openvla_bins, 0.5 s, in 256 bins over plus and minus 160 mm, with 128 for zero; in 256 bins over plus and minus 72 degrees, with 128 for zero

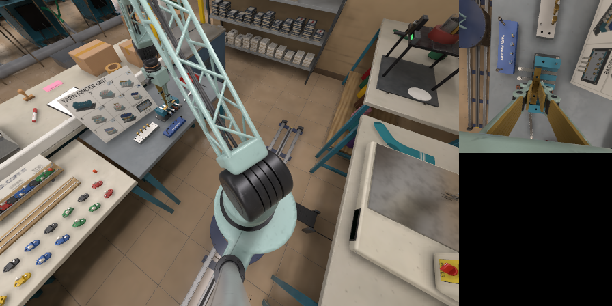R -418 -344 1060, 0 51 86, -86 -44 26, 17. Base. Camera 1653, 0 -51 -86

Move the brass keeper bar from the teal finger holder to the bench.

174 119 122 128 128 128 0 128 128 128
